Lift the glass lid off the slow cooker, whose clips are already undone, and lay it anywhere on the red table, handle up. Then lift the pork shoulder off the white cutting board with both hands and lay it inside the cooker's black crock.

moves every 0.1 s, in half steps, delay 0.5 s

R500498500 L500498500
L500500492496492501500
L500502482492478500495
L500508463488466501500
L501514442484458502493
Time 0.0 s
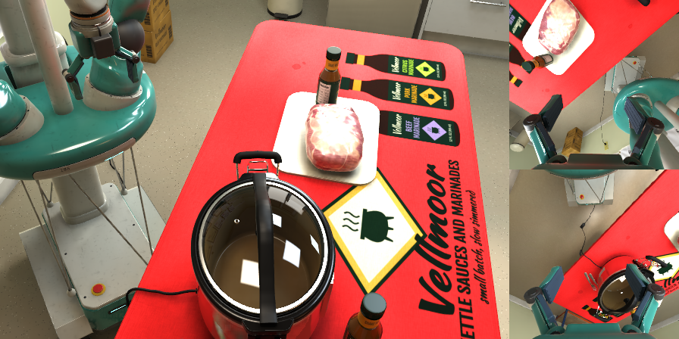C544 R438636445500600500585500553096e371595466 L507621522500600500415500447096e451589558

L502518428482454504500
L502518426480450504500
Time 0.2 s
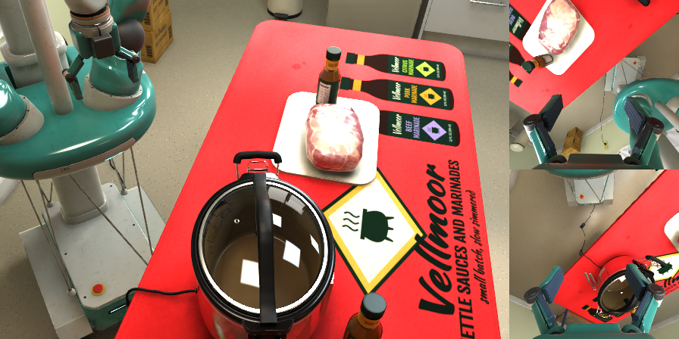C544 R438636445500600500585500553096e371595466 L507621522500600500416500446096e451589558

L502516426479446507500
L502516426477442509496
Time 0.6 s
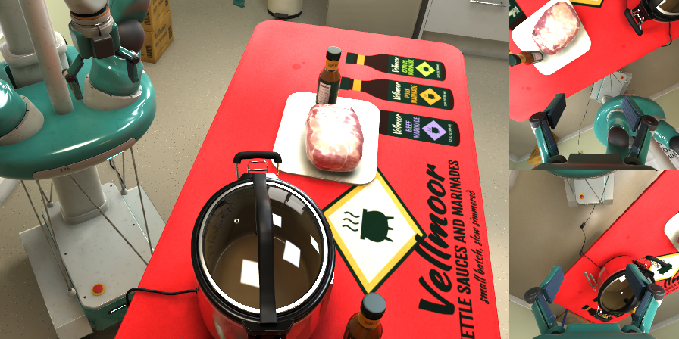C544 R438636445500600500585500553096e371595466 L507624512500599490433493426089e451589557

L504516425473438518500
L502516426472436523500
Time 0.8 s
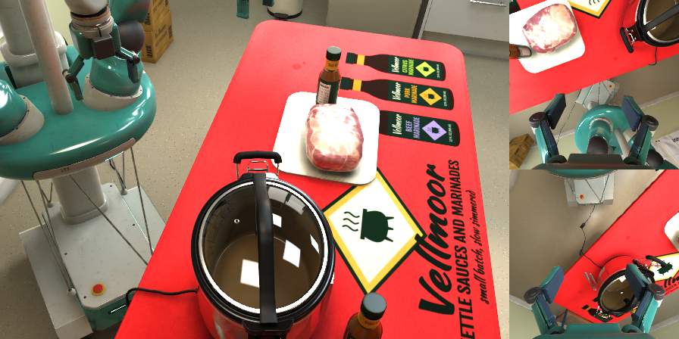C544 R438636444500600500585500553096e371595466 L508626503501599483449486415089e452589556

L502516426473438526500
L504516425472440529496
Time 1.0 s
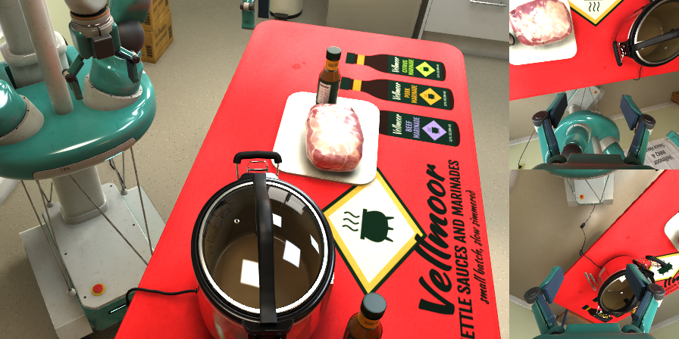C544 R438636445500600500585500553096e371595466 L508629495502597475470477407085e453589554

L504518425472440531500
L502516426472442533497
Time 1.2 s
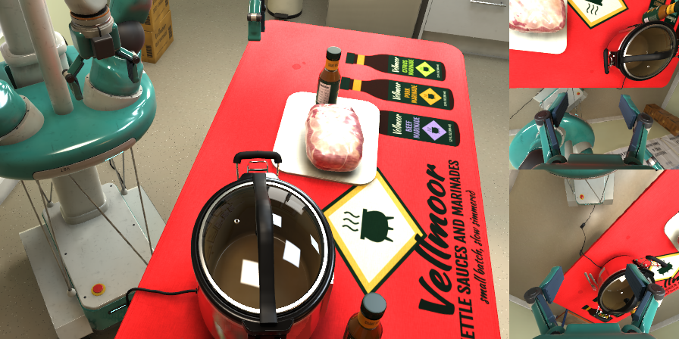C544 R438636445500600500585500553096e371595466 L508631486502594467494467406082e454590553

L502516426473446535500
L504516425471448537500
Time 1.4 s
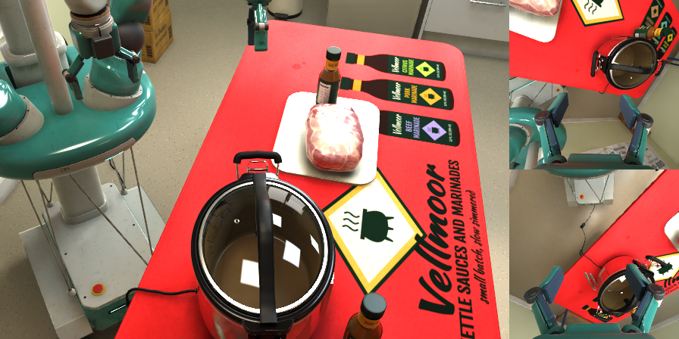C544 R438636445500600500585500553096e371595466 L508633478503591458520458411082e455590552

L504516425473452537500
L502516426474456539496
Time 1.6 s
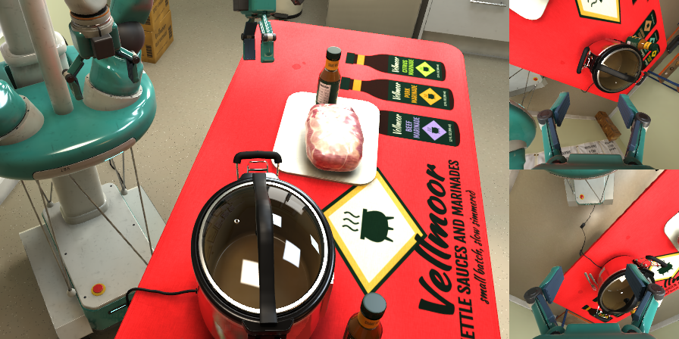C544 R438636445500600500585500553096e371595466 L509635469503586450544454423078e456590550

L502516426476460538500
L504516427477464536497
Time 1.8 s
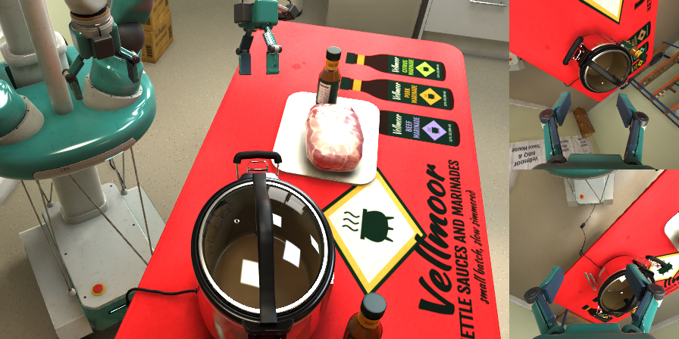C544 R438636445500600500585500553096e371595466 L509637461504581442565454440075e458591548

L504516425479468533500
L502516426480472531500
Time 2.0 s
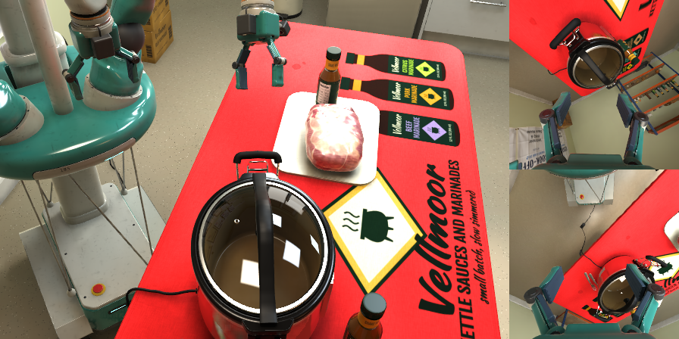C544 R438636445500600500585500553096e371595466 L509639453504576435582460459075e459592546

L502516428483478526500
L503516430488484519500
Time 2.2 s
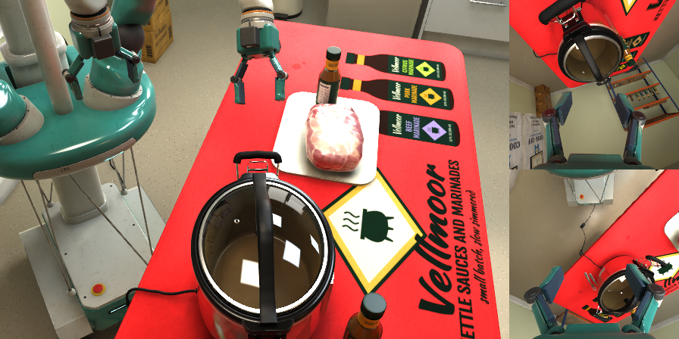C544 R438636445500600500585500553096e371595466 L510642444504570429592470476071e461593542

L501512440492490510500
L501508459
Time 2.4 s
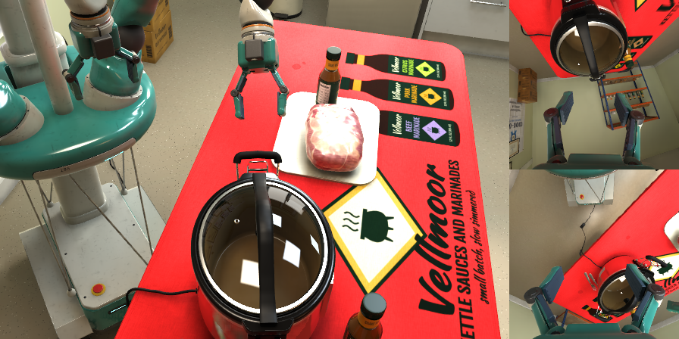C544 R438636445500600500585500553096e371595466 L510644436505565424598482491068e464594538

L501502479
hold
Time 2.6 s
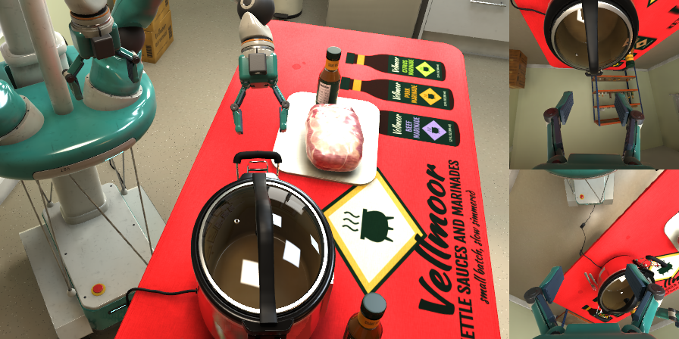C544 R438636445500600500585500553096e371595466 L510646428505561421600493501068e466597533

hold
hold
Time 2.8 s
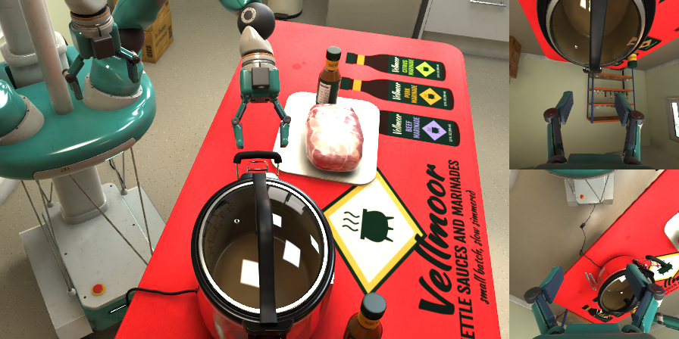C544 R438636445500600500585500553096e371595466 L510648420506558419600500507068e468599528

hold
hold
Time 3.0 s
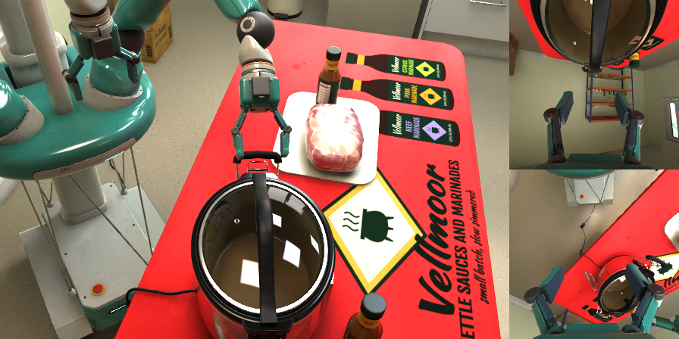C544 R438636444500600500585500553096e371595466 L511649416506557418600500508068e469601524

L498494502
hold
hold
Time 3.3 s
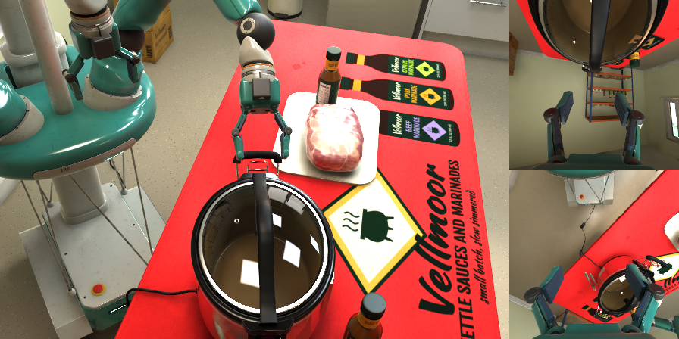C544 R438636445500600500585500553096e371595466 L511649416506557418600500508068e469602523

hold
L500512492500500500497
L501530479500502500496
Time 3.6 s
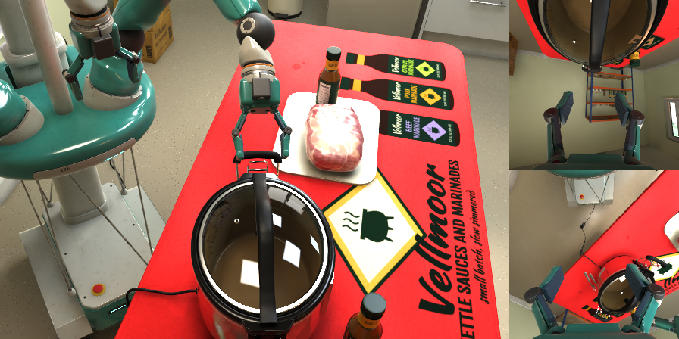C544 R438636445500600500585500553096e371595466 L511649416506557418600500508068e469602523

L506554462
L509570451500502500500
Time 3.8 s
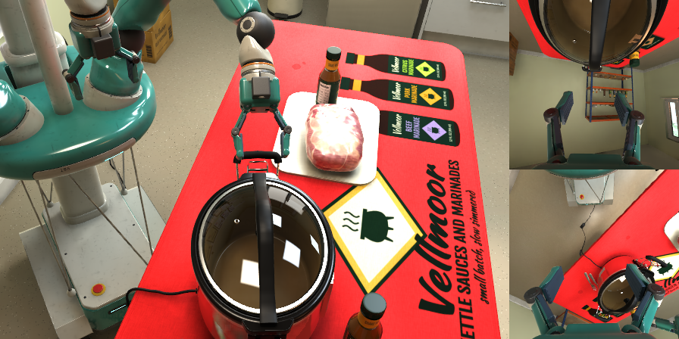C544 R438636445500600500585500553096e371595466 L511649416506557418600500508068e469601523

L509572447
L507562449
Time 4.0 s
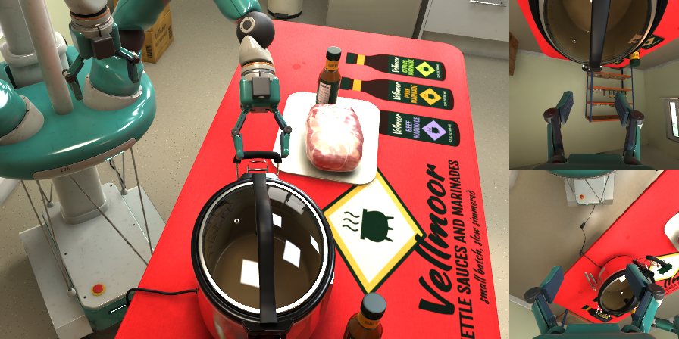C544 R438636445500600500585500553096e371595466 L511649416506557418600500508068e469601523

L502546454
L501530461
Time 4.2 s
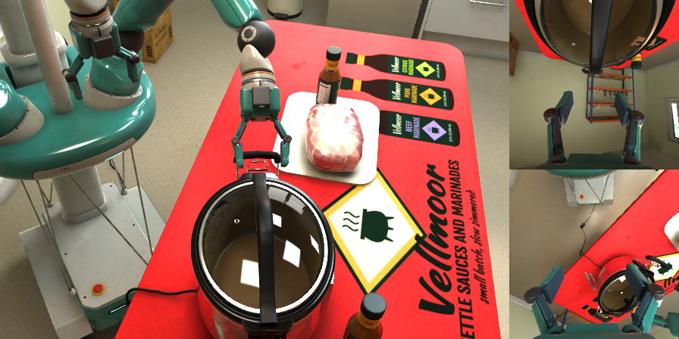C544 R438636445500600500585500553096e371595466 L511654413506557418600500507067e470603521

L502518471500500500497
L500510482
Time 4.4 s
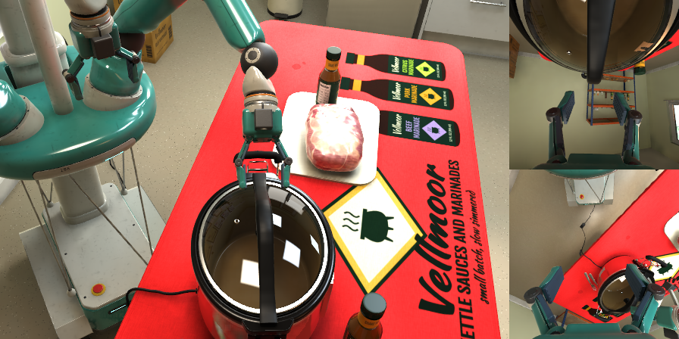C544 R438636444500600500585500553096e371595466 L512662407505558418600500506064e473608515

L498502492
L500498498
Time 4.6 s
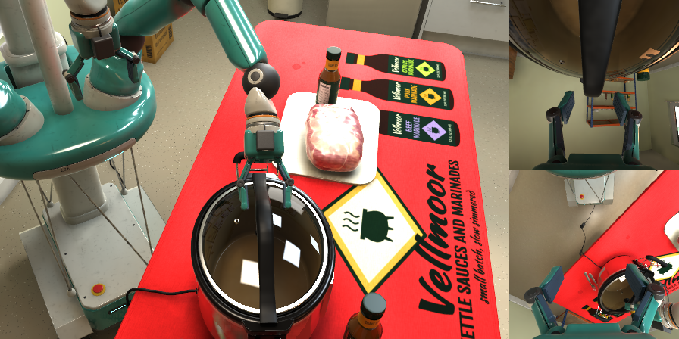C544 R438636444500600500585500553096e371595466 L513669401505558418600500506064e475613509

hold
L500498502500500500460
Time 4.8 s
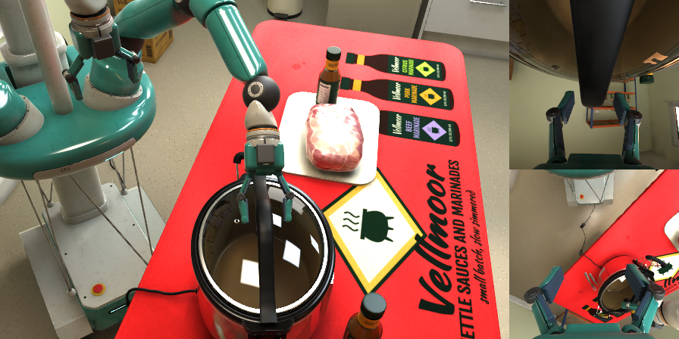C544 R438636444500600500585500553096e371595466 L513672397505558418600500506064e476617505

L498496502500500500460
L498496502500500500460
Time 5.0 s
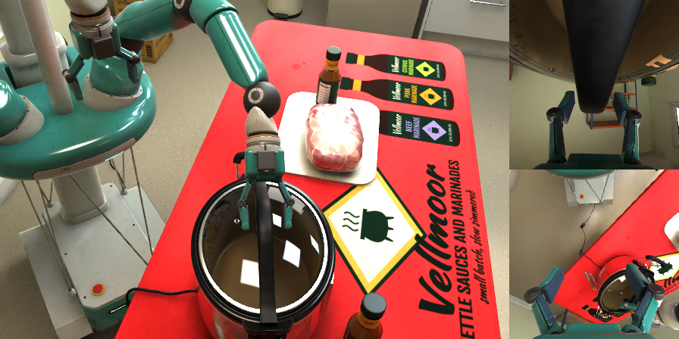C544 R438636444500600500585500553096e371595466 L513674395504558419600500506061e476619503

L498496502498500500460
L504498501498500498467
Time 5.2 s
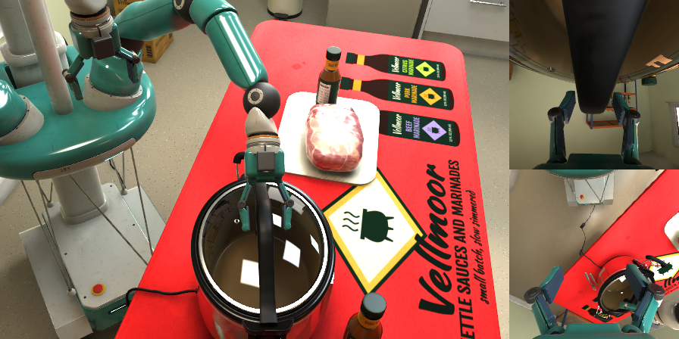C544 R438636445500600500585500553096e371595466 L513674395505558418600500506061e476620502

R500498502
hold
